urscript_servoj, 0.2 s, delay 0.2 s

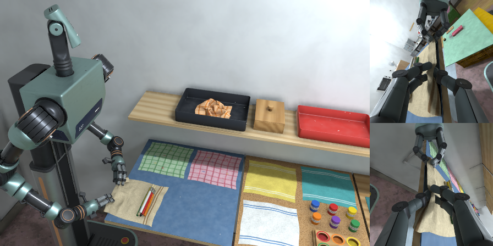R joints -47 4 101 95 -57 -92, 193 -58 809, 44 85 -30, 57 0 82, 0, tips 0 -6 144, 12 6 146, -12 6 146. L joints -47 3 101 93 -57 -92, 194 53 809, 44 -84 -31, -57 0 -82, 0, tips 0 6 143, 12 -6 145, -12 -6 145. Torso joints 781. Base. Camera 759 -1010 1975, -19 80 -56, 97 24 2
servoj([-0.8236, 0.0664, 1.7594, 1.6532, -1.0002, -1.6097]) # right
rq_move(255) # right
set_thumb([0.000, -0.006, 0.144]) # right
set_index([0.012, 0.006, 0.146]) # right
set_middle([-0.012, 0.006, 0.146]) # right
servoj([-0.8247, 0.0444, 1.7624, 1.6306, -0.9967, -1.6046]) # left
rq_move(255) # left
set_thumb([0.000, 0.006, 0.143]) # left
set_index([0.012, -0.006, 0.145]) # left
set_middle([-0.012, -0.006, 0.145]) # left
set_torso([0.781])
set_base([0.000, 0.000, 0.0000])

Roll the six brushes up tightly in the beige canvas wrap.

servoj([-0.8082, 0.0625, 1.6932, 1.7086, -1.0106, -1.7197]) # right
set_thumb([0.000, -0.004, 0.143]) # right
set_index([0.012, 0.005, 0.145]) # right
set_middle([-0.012, 0.005, 0.145]) # right
servoj([-0.8103, 0.0430, 1.6921, 1.6960, -1.0076, -1.7236]) # left
set_base([0.000, 0.000, -0.0004])
